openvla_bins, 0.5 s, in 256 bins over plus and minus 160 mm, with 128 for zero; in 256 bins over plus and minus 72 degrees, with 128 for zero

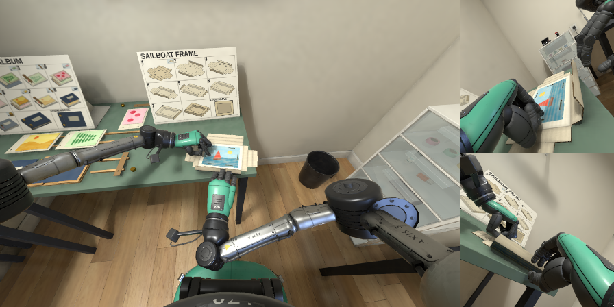R -35 90 517, 8 -20 98, 7 -98 -20, 15, tips 15 32 124, 21 61 125, 4 62 125, -12 62 122, -28 65 109. L -90 1 620, 54 51 67, -82 51 26, 0, tips 21 -44 80, 17 -48 124, 6 -44 74, -10 -40 66, -23 -39 59. Base. Head 1 41. Camera 490, 0 -63 -77

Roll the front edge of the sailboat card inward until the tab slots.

128 128 130 128 128 128 39 128 128 128 128 128 128 128 128 128 128 128 128 128 128 128 128 128 128 128 128 128 0 128 128 128 128 125 129 128 128 128 128 128 128 128 128 128 128 128 128 128 128
